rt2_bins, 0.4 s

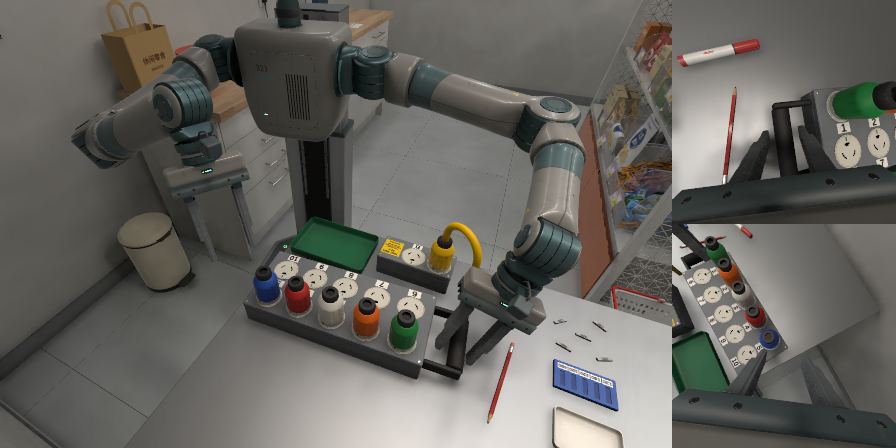R 626 105 188, 23 24 -94, 72 -69 0, 63. L 616 544 31, 22 -30 -93, -7 -95 29, 52. Camera 1000 440 646, -71 -24 -66, -31 95 -2

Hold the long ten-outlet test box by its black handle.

0 128 128 128 128 128 128 129 128 121 128 128 128 128 255
